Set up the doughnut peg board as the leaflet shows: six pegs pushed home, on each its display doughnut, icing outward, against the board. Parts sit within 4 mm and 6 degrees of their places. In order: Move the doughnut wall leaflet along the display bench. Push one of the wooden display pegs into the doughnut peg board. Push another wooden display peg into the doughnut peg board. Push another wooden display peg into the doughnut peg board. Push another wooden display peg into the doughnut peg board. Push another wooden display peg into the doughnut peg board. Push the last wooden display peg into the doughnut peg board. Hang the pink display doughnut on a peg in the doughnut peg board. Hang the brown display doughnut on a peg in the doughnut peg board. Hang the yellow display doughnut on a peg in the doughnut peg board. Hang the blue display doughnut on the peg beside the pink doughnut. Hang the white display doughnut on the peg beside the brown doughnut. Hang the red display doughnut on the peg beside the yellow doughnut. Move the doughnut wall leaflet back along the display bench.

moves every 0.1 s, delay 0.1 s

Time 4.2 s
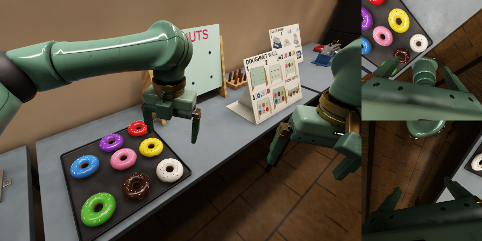C539 R564577303501600500405501531110e616518254 L494581331500600500595500470110e424534320 E518539

hold
R500497499 L500497499e500494499
R500490499e499491498 L500490499e499480496
R499482498501500500500e497483496 L499482498e499467492
R499475498e496477495 L499475498501500500500e499461490
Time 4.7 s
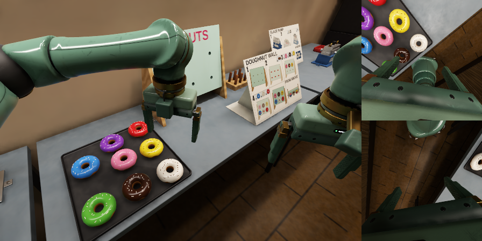C539 R564576304501600500405501530110e616519254 L495580332500600499595500470110e424533320 E518539

R499471498e495474495 L499471498e500460490
R500472500e495474495 L500472500e501464491
R500476500e495475496 L500475500e501468492
R500478500e495476496 L500477500e501471493
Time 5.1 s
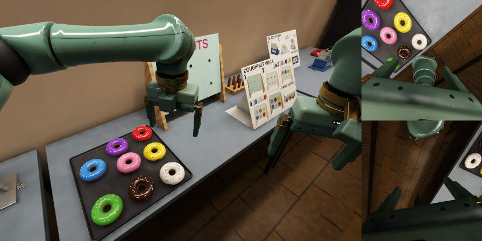C539 R565575308501600501405501531110e615518256 L496579336500600500595500470110e426527320 E518539

R500479499e496478497 L500478500e501474494
R500479500e496479497 L500479500e502474494
R500480500e496479498 L500481500e502475494
R500484500e496481498 L500485500e501477496
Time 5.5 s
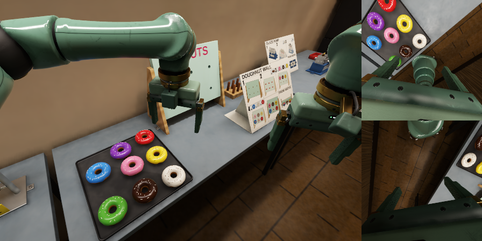C539 R566575311501600500405501530110e614517257 L497579340500600500595500470110e428522320 E518539

R500491500500500500500e497487499 L500491500e501483497
R500498500 L500497500499500500500
hold
hold
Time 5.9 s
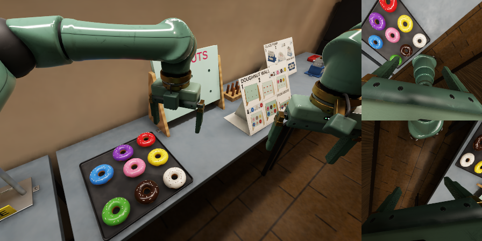C539 R567577313501600500405501530110e614517258 L498581341500600499595500470110e429522321 E518539

R499498499500500500500
hold
L493499496
L482500492
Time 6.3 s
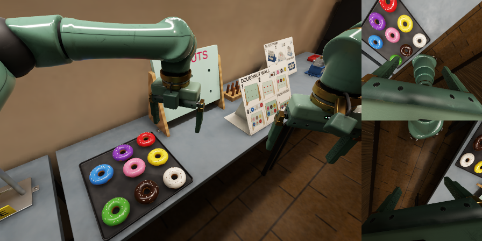C539 R567577313501600500405501531110e614517258 L497581341500600499595500470110e429522321 E518539

L469500487
L459499483
L454499480
L452499479
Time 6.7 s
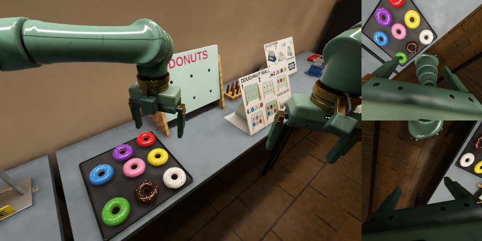C539 R567577313501600500405501530110e614517258 L484581335501600500595499470110e416522317 E518539

L452499480
L452500480
L454500480
L457500480
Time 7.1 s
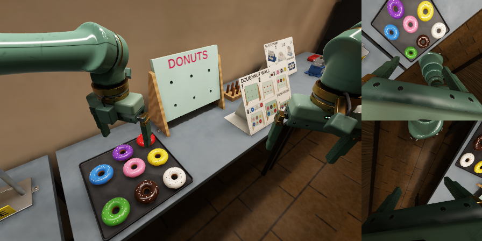C539 R567577313501600500405501530110e614517258 L463581327501600500595499470110e396525307 E518539

L465500484
L473500488
R501500500 L483500492
L492500496
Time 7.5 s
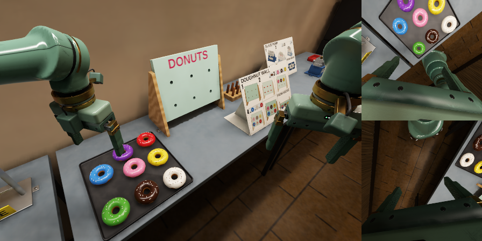C539 R567577313501600500405501530110e614517258 L450581320501600500595499470110e383531295 E518539

hold
hold
hold
L500499500 B500499501
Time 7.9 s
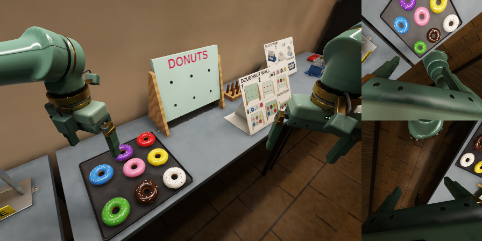C539 R567577313501600500405501531110e614517258 L449581320500600499595499470110e382532294 E518539

B502496504
B504491509
B506485514
B508480518
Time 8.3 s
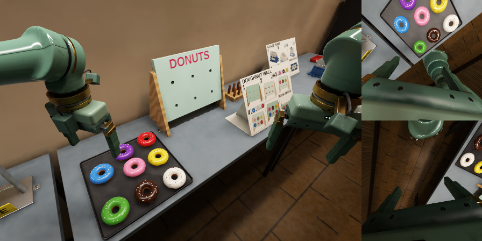C539 R567577313501600500405501531110e614517258 L449581320500600499595499470110e382531294 E518539

B510475523
B512471528
B515466533
B517462536
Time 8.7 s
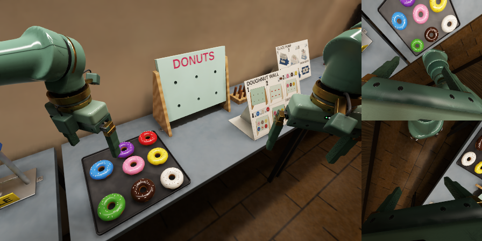C539 R567577313501600500405501531110e614517258 L449581320500600499595499470110e382532294 E518539

B518458540
B520454544
B522450547
B524447551
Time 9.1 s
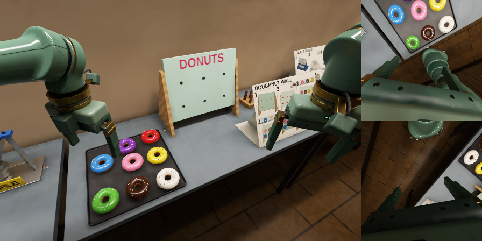C539 R567577313501600500405501531110e612517256 L449581320500600499595499470110e381532296 E518539

B525444554
B527441557
B528439559
B529437560
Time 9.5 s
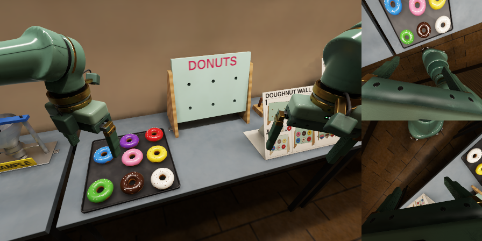C539 R567577313501600500405501531110e611517256 L449581320500600499595499470110e380532296 E518539

B530435562
B531433564
B531433565
B532431567
